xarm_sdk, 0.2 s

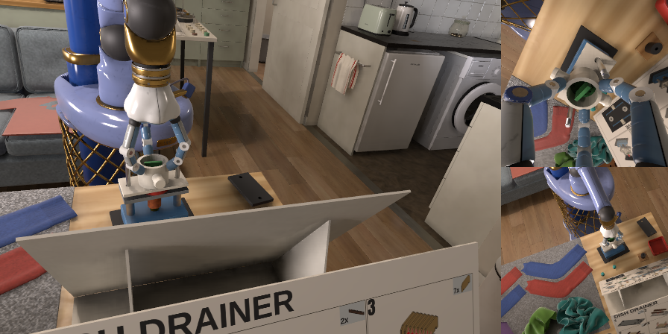R 480 -130 949, 0 0 -100, 97 -22 0, 50, tips 0 -37 146, 27 15 146, -27 15 146. Base. Camera 980 -381 1285, -61 61 -52, 65 75 12
arm.set_servo_cartesian([479.9, -130.3, 948.8, 180.0, 0.2, 77.0])
arm.set_gripper_position(301)
arm.move_thumb(0.0, -37.3, 145.9)
arm.move_index(26.8, 15.3, 145.9)
arm.move_middle(-27.3, 15.4, 146.0)
base.move(0.0, 0.0, 0.0)

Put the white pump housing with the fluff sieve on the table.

arm.set_servo_cartesian([479.5, -130.6, 951.1, 180.0, 0.2, 77.0])
arm.set_gripper_position(211)
arm.move_thumb(0.0, -28.8, 143.6)
arm.move_index(14.0, 7.7, 140.7)
arm.move_middle(-14.8, 8.5, 141.6)
base.move(0.2, 0.1, 0.0)
